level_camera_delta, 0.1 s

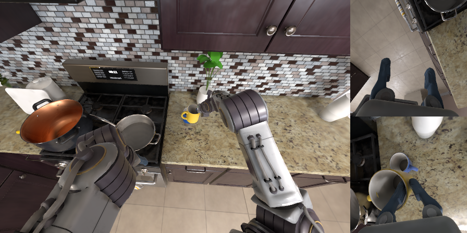R 146 571 467, -13 87 48, 99 11 7, 3. L -128 387 91, 0 100 0, 76 0 65, 72. Base. Camera 1683, 0 80 60, 100 0 0

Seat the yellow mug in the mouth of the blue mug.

R489496559500500500497 L500500500 B500500500
